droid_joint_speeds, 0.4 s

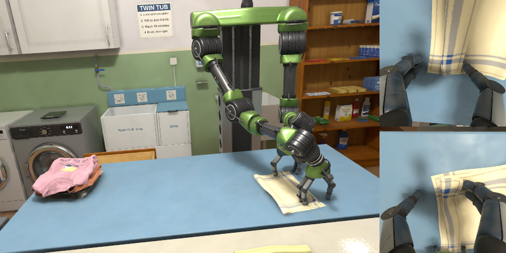R joints -23 38 50 37 -74 100, 650 84 867, 8 -1 -100, 8 -100 2, 80, tips 0 -48 145, 12 47 146, -12 52 146. L joints -14 -3 109 37 -90 115, 432 64 866, 0 0 -100, 9 -100 0, 75, tips 0 48 145, 12 -45 147, -12 -44 146. Torso joints 668. Base. Camera 1483 -430 1458, -95 7 -31, 9 99 -6

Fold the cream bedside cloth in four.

[0.01, 0.01, -0.01, 0.01, -0.01, 0.00, 0.41, 0.000, 0.000, 0.000, 0.000, 0.000, 0.000, 0.000, -0.012, -0.002, 0.00, 0.00, 0.00, 0.00, -0.01, 0.00, 0.44, 0.000, -0.006, 0.002, 0.000, 0.000, 0.000, 0.000, 0.000, 0.000, 0.000, 0.000, 0.000, 0.000]
